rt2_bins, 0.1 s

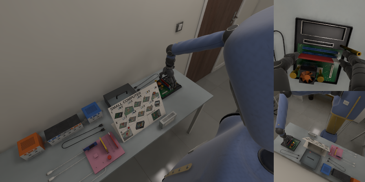R 740 -663 60, 1 0 -100, -100 -1 -1, 131, tips 0 -75 176, 15 84 178, -15 74 178. Base. Camera 135 196 1065, 52 -42 -74, -65 -76 -3

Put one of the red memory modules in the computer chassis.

0 128 128 126 128 128 128 60 128 128 128 128 128 128 128 128 128 128 128 128
